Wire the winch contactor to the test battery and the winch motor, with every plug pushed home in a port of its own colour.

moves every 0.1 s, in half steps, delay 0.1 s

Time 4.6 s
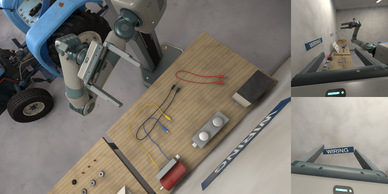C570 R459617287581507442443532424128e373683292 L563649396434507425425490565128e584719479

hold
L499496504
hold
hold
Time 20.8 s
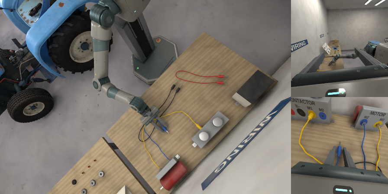C570 R461789265550569448428500431030e356759345 L531649408426507434433490574128e562719487

hold
hold
R498498502500500500470
hold
hold
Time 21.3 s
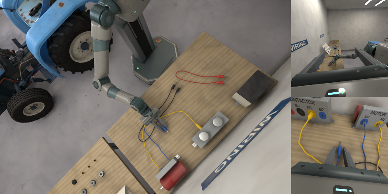C570 R461789265550569448428500431017e356759345 L531649408426507434433490574128e562719487

hold
R500486502
R503466504
R522444509
R551428516
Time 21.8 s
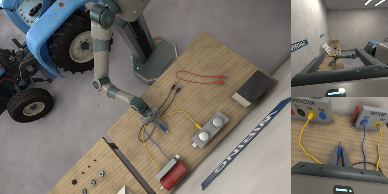C570 R461787265550569448428500431016e356758344 L531649408426507434433490574128e562719487

R582430522
R607444522
R620466520498498500500
R625484513
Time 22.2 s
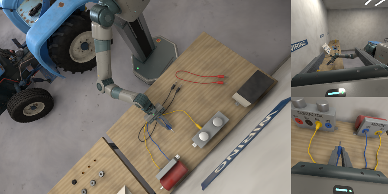C570 R474777267550569448428500431016e371758339 L531649408426507433433490574128e562719487

R616500504
R600510492
R575514486
R550514484
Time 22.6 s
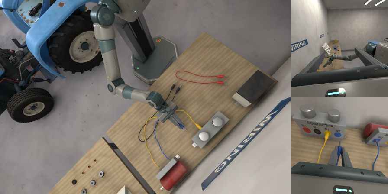C570 R492778267550569448428500430016e387759338 L531649408426507434433490574128e562719487

R528508487
R511504494
hold
hold
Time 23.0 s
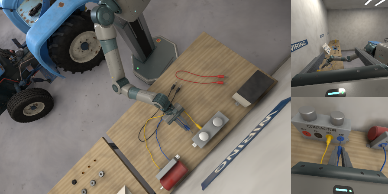C570 R497779265551569448428500430016e391759338 L531649408426507434433490574128e562719487

hold
R506498497502500500500
R511498490
R518496485
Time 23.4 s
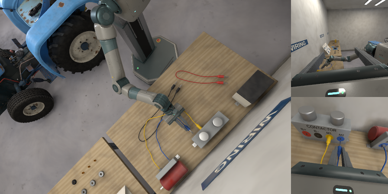C570 R498780265551569448428500430016e391759338 L531649408426507433433490574128e562719487

R521496480
R523498478
R525496476
R526496474
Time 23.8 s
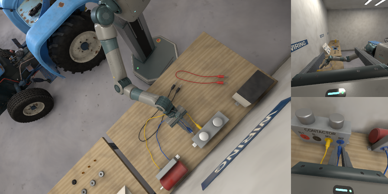C570 R501779261551569448428500430016e395758337 L531649408426507433433490574128e562719487

R528496473
R532496469
R532496469498500498500
R530496469
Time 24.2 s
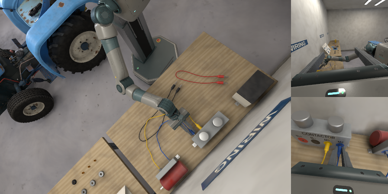C570 R505780257550570449429500430016e402754335 L530649408426507434433490574128e562719487

R517496481
R505496493
R496496503
R495496505
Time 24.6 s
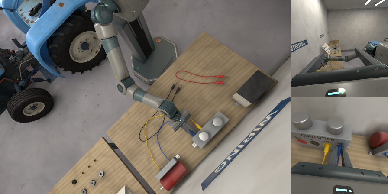C570 R505779257549571450429500430016e403754335 L531649408426507434433490574128e562719487

hold
R497496505
hold
R499496504
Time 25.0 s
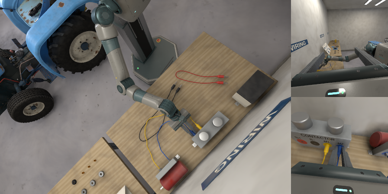C570 R505780257550570449428500430016e401755335 L531649408426507433433490574128e562719487

hold
hold
R500498502500500500500
R500498502500500500514
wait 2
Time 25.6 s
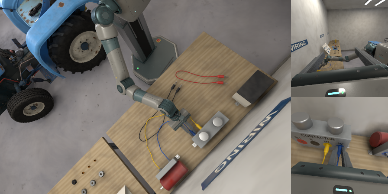C570 R505780257550570449428500430030e401755335 L531649408426507434433490574128e562719487

hold
R495486507
R489468518
R493450544500496500500
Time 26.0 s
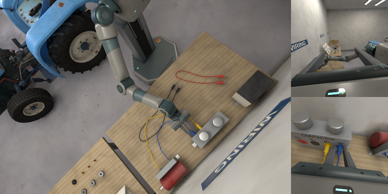C570 R505778258550570449428500430030e401755335 L531649408426507434433490574128e562719487

R504438578500488500500e492504501
R521442608500482500500
R538454628500476500500
R552468636500472498500
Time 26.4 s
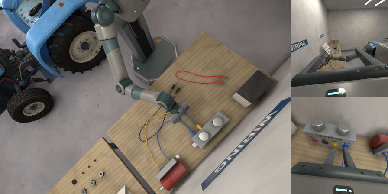C570 R507769272554570453434500425030e399756336 L531649408426507434433490574128e562719487

R560480640500470498500
R564490640500470498500
R568498639500470500500
R570504639500470500500
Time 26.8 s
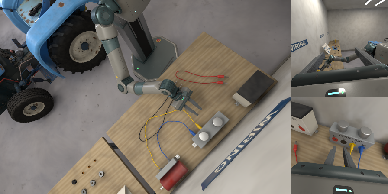C570 R517767294562569462447500415030e402759339 L531649408426507434433490574128e562719487

R572508637500468500500e547522531
R574512634500468498500
R576516634500470498500
R575520632500470498500
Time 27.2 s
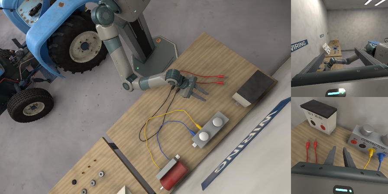C570 R530770316567569473463500407030e409763344 L531649408426507434433490574128e562719487

R574526626500470498500
R570530613502472498500
R561534594502476498500
R549532567
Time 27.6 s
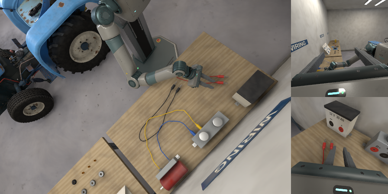C570 R542774334571568483477500403030e417765349 L531649408426507434433490574128e562719487

R533530543500490500500
R518522524
R507512509
hold
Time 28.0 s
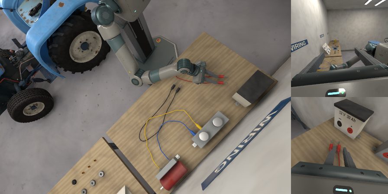C570 R546779340572568486481500402030e420767352 L531649408426507434433490574128e562719487

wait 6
R496498501
hold
hold
R512514498
R525530494
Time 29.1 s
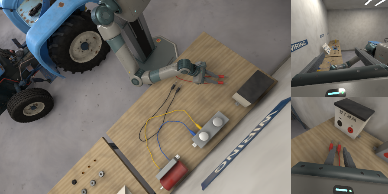C570 R546779340572568487482500402030e420767352 L531649408426507434433490574128e562719487

R536544494500500498500
R538546494
R528540496
R518528497
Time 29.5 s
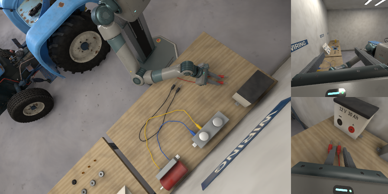C570 R552786339572568487482500402030e423767354 L531649408426507433433490574128e562719487

R508516499
hold
hold
hold
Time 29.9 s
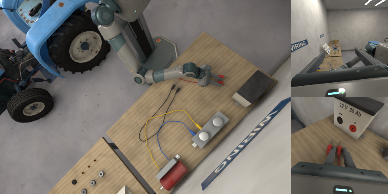C570 R554789338572568487482500402030e423768355 L531649408426507434433490574128e562719487

R498498500
hold
R498498500500500500470
hold
hold
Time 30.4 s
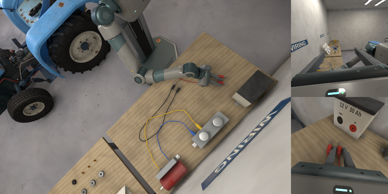C570 R554789338572568487482500402017e423768355 L531649408426507434433490574128e562719487

hold
R496484499
R493464497500502500500
R481438481500510500500
R459420456500522500500
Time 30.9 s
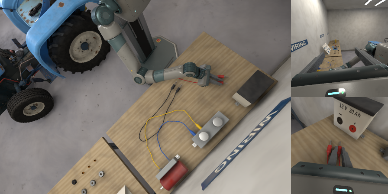C570 R553786338572568486481500402016e424767354 L531649408426507434433490574128e562719487

R436418429500534500500
R417432408500542500500e477496483
R408452393500548500500
R405472383498548500500
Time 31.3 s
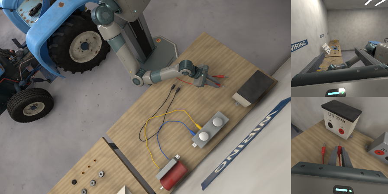C570 R544774326569568474464500407016e420766351 L531649408426507434433490574128e562719487

R410488376498550500500e461492474
R417504373498548500500e451466445
R433518383500544500500e452444427
R456528398500536500500e462434425
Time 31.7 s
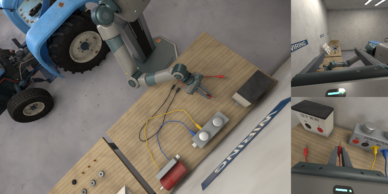C570 R530773307559568456440500420016e412762344 L531649408426507433433490574128e562719487

R477534421500526500500e481442442
R494530448500516500500e496462464
R502520471
hold
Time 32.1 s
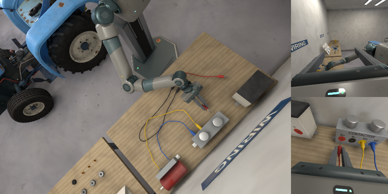C570 R526778294552568448429500430017e409755336 L531649408426507433433490574128e562719487

hold
hold
R498498502
hold
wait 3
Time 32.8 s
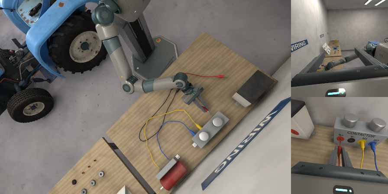C570 R526779293551568447429500430016e409755336 L531649408426507434433490574128e562719487

R501498504
hold
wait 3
R502496498
R507496491500502500500
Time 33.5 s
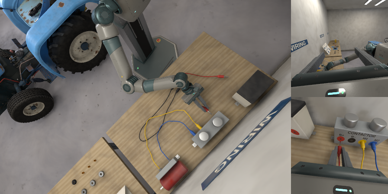C570 R527780293551568447429500430016e410755336 L531649408426507434433490574128e562719487

R514496486
R519496481
R523498476
R524498474
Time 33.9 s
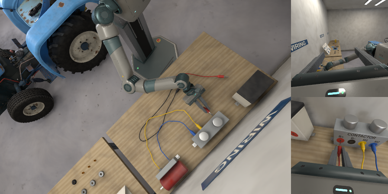C570 R529779291551568447428500431016e412754336 L531649408426507433433490574128e562719487

R526498474
R528496473
R530496469
R532496469
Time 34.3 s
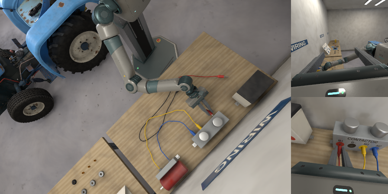C570 R532780287550569448428500431016e417752336 L531649408426507434433490574128e562719487

R528496471
R516496483
R505496493
R494496503
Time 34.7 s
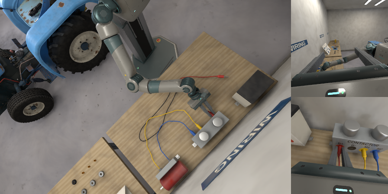C570 R534780285550570448428499431016e419750336 L530649409426507434433490574128e562719487

R493496505
hold
hold
hold
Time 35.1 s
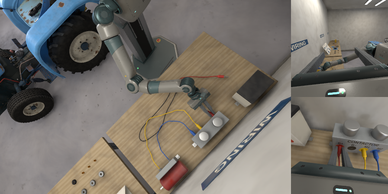C570 R534780285550568447428500431016e418751336 L532649407426507433433490574128e562719487

hold
hold
R498496502
R498496502500500500514
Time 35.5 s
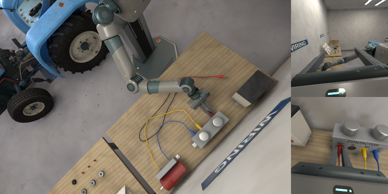C570 R534780285551568447428500431016e418751336 L531649408426507433433490574128e562719487

hold
R498498500
hold
R498496502
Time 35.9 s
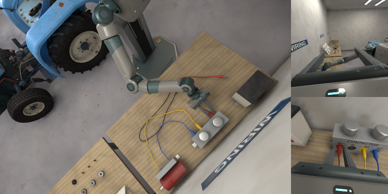C570 R534779286551568447428500431030e418751336 L531649408426507433433490574128e562719487

R492478511
R486458526500498500500
R485442557500490500500
R490434589500480500500
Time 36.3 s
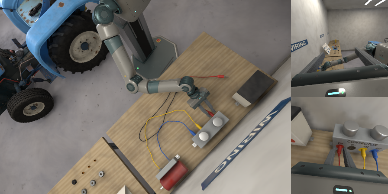C570 R533777287551568447428500431030e417751335 L531649408426507434433490574128e562719487

R500446619500470500500
R511460638500464498500
R523480646500460498500
R529494649500458500500
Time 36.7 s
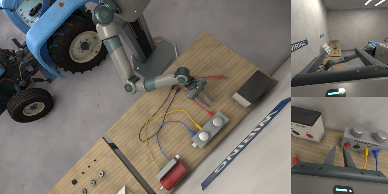C570 R533768306559568456440500420030e414751335 L531649408426507434433490574128e562719487

R536506650500456500500
R538516650500456500500
R541524643500458498500
R541532635500460498500
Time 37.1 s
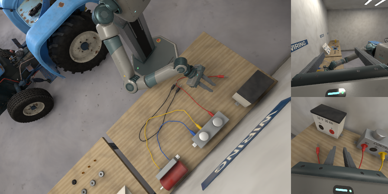C570 R539769330568568471461499408030e416755338 L531649408426507434433490574128e562719487

R540538613500464500500
R536542589502472500500e521512519
R527538558502482500500
R519530533
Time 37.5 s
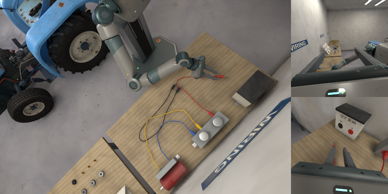C570 R546776347572568484478500402030e419757341 L531649408426507434433490574128e562719487

R508518515
R503508504500498500500
hold
hold
